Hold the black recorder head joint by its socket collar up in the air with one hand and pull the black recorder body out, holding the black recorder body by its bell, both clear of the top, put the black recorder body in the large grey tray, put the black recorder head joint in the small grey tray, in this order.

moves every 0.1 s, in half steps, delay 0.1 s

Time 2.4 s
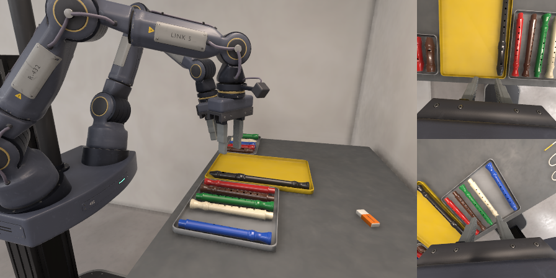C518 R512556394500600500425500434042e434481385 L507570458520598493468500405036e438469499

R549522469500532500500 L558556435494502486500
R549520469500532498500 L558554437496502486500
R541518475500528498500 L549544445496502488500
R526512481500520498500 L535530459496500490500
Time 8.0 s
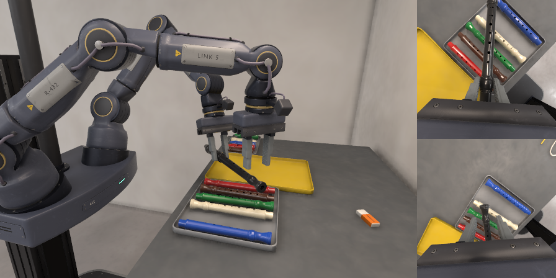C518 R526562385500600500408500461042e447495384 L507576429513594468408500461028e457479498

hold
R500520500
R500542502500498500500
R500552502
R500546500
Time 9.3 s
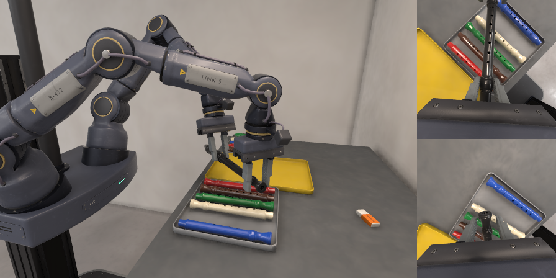C518 R526577386500600501408500461042e450499384 L507576429513594468408500461028e457479498

R498498500500500500466
hold
hold
hold
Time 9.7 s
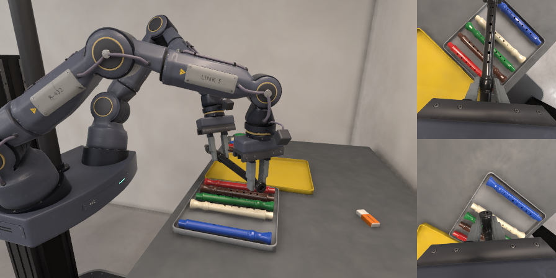C518 R526577386500600501408500461021e450499384 L507576429513594468408500461028e457479498

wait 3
R500498494
R502498486
R507500478
R509498470
R511498462
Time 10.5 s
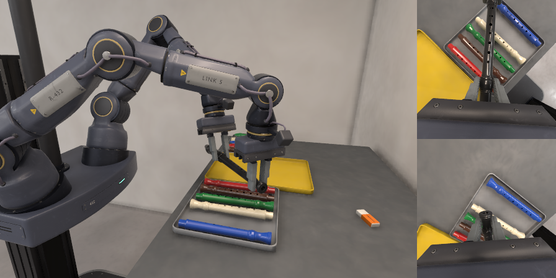C518 R527577385499600502408500460021e451500383 L508576428514593467408500461028e457479498

R511498458
R509500466
R504498480
R502498490
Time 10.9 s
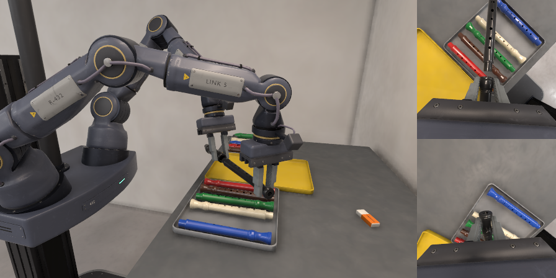C518 R529577378500600501408500461021e452503380 L507576429513594468408500461028e457479498

hold
hold
hold
R496502500500492500500 L509500526502494500500
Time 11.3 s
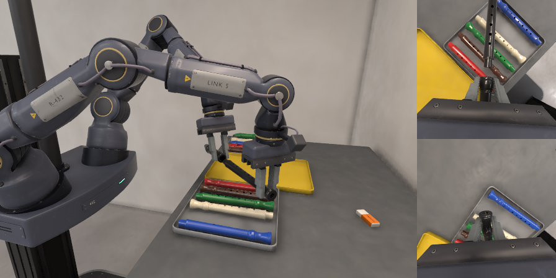C518 R530577377500600501408500461021e453504380 L507576429513594468408500461028e457479498

R496506500500484500500 L523502555502488500500
R498508500500478500500 L534504583500482500500
R498510500500474500500 L540508595500480500500
R496512500500472500500 L545508605500478498500
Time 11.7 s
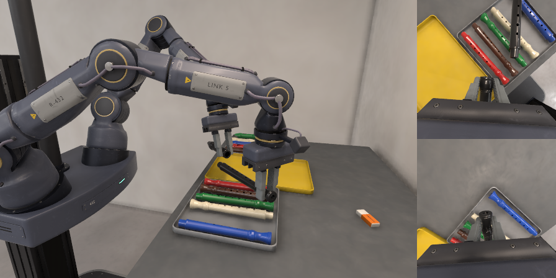C518 R530579377500600501414500449021e453504380 L513577442516594470412500452028e455478502

R496512500500470500500 L545508605500476498500
R496512500500470500500 L543506605500476500500
R496512500500470500500 L543506605500476500500e501516534
R496512498500470500500 L545508607500476500500
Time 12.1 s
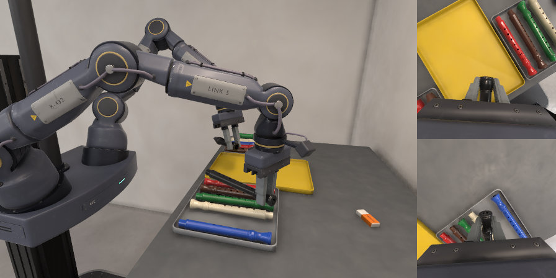C518 R530581377499600500425500434021e453505379 L522579462521594472420500440028e452480509

R496512500502470500500 L545508605500478498500
R496514500502470500500 L546508603500478498500
R498512498500470500500 L544506603502476500500
R498512498500470500500 L543506607502476500500
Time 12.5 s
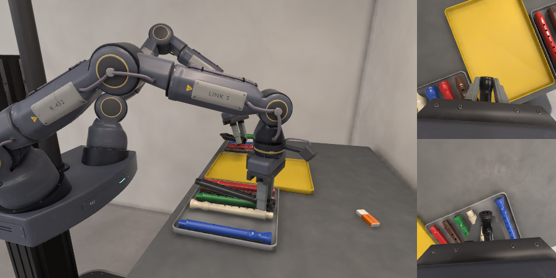C518 R530585377499600501444500417021e454506378 L534581488526594477433500425028e453483516

R498514500500472500500 L544506603500478498500
R496518500500474500500 L543508607500478498500
R496520500500478500500 L544506603500476500500
R496526498500482500500 L544506603500476500500
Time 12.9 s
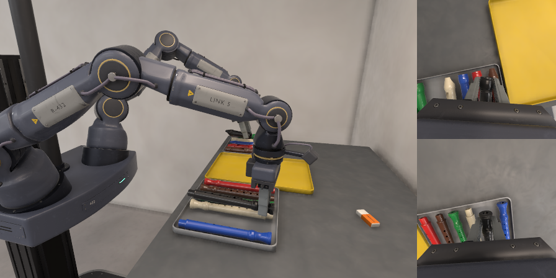C518 R530588377499600500461500408021e454507377 L542583508529594481445500417028e456489521

R496532498500488500500 L544506603502476498500
R496536500500494500500 L542506603502478498500
R498534500 L540506597500478500500
R498530498 L532506583500482500500
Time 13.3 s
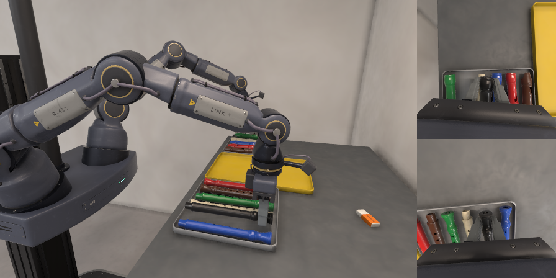C518 R529596377499600500470500405021e456510376 L553585533532594487462500408028e462498525

R498520498500500500510 L525502559500486498500
R496508498500500500509 L511498528
hold
hold
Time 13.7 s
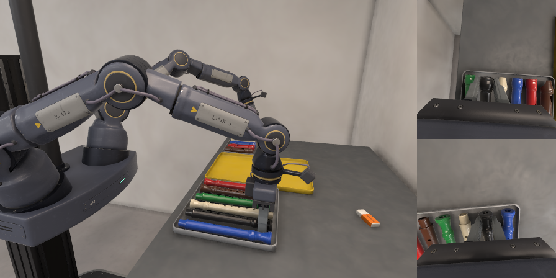C518 R530600377499600500470499405025e457512376 L558586543534593489470500405028e466507528

hold
hold
L498498500
hold
hold
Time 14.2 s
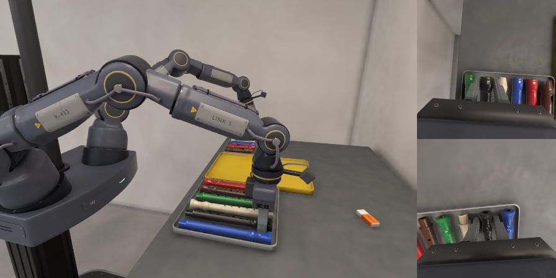C518 R530600377499600500470499405030e457512376 L558586544534593489470500405028e466507528

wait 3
L498494496
hold
hold
L496498500
hold
R498496500 L498500498
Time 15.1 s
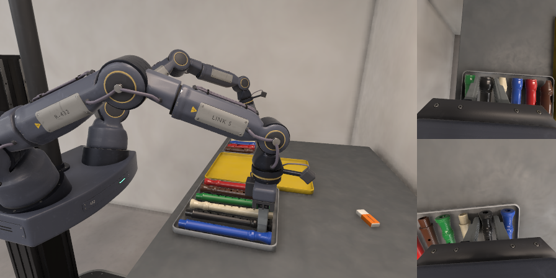C518 R530600377499600500470499405030e457512376 L558586543534593489470500405028e466506527

R498484500 L498510498
R496468498 L496522498
R496454498 L494528500
R496448500 L496528498
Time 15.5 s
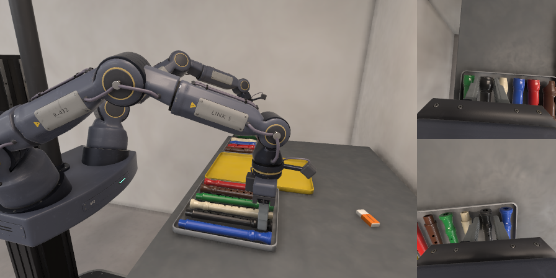C518 R529595377499600500470500405030e456511376 L558589543534593489469500405028e467508528

R492444500 L496528498
R484440500502500500540 L498528498
R472432499502500500540 L498522500
R466424499500500500540 L498516498
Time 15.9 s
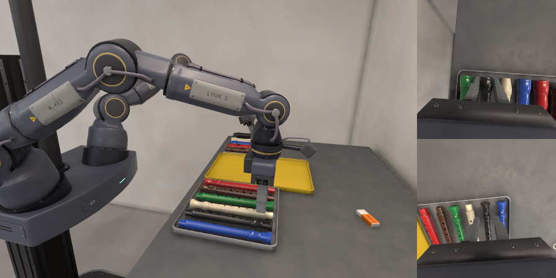C518 R528583377499600501470500405030e453505376 L558596543534594489470500405028e468510529

R468436499500500500540 L496512498
R476454499500500500540 L496510498500500500510
R486476500500500500540 L498506500500500500505
R494492500500500500540
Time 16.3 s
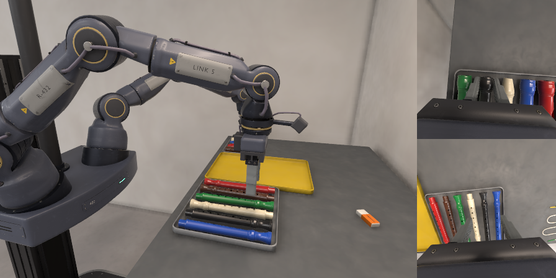C518 R522571378500600500470500405068e446494375 L557599543534593489470500405029e468512529

R496498498500500500534
L498496498
hold
hold
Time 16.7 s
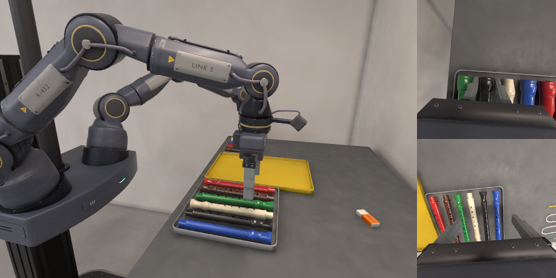C518 R522571378499600500470500405110e445494375 L558599543534593489470500405033e469512529

hold
L498482498
L496464498
L496450498
L496448498
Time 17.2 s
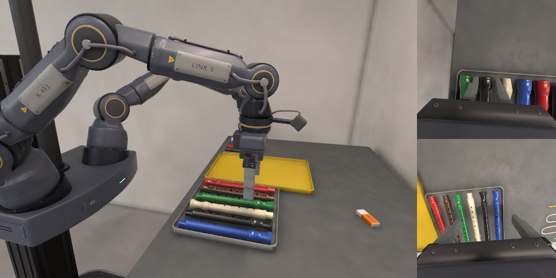C518 R522571378499600500470500405110e445494375 L557594543534593489470500405033e468511529

L492444498
L486442494500500500540
L476430489500500500540
L468424485500500500540
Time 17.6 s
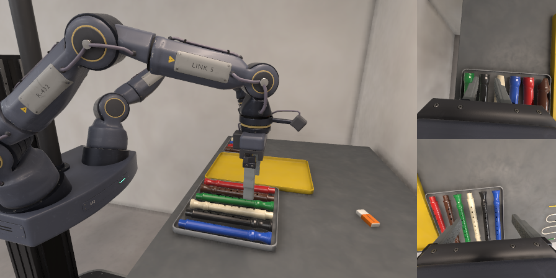C518 R522571378499600500470500405110e446494375 L556583542534593489470500405034e465504527

L470434487500500500540e468460495
L478452489500500500540e478476497
L488478496500500502540
L494490496500500500536
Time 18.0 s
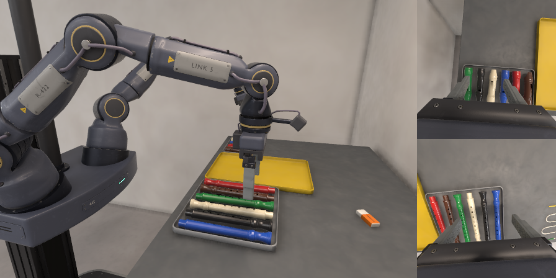C518 R522571378499600500470500405110e446494375 L551571540534593489470500405075e458495526

hold
L498498500500500500500
L498498500
hold
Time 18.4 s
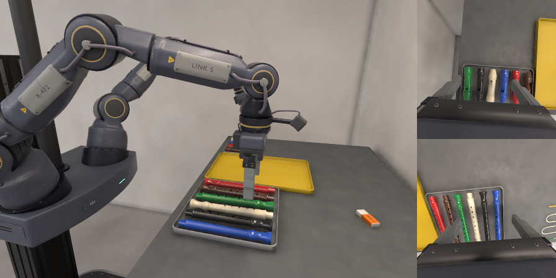C518 R522571378499600500470500405110e446494375 L551570540534594489470500405109e458495526

hold
hold
hold
hold
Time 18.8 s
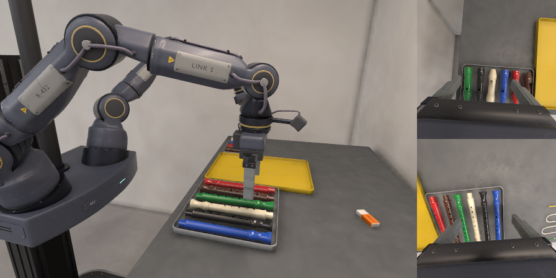C518 R522571378499600500470500405110e445494375 L551570540534594489470500405109e458495526

hold
hold
hold
hold
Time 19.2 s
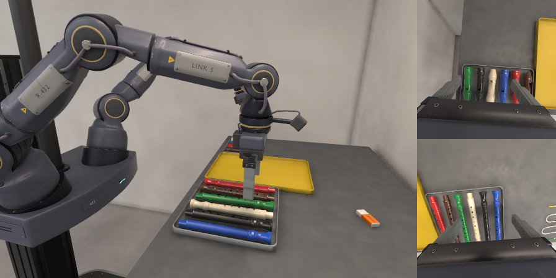C518 R522571378499600500470500405110e445494375 L551570540534594489470500405109e458495526

done
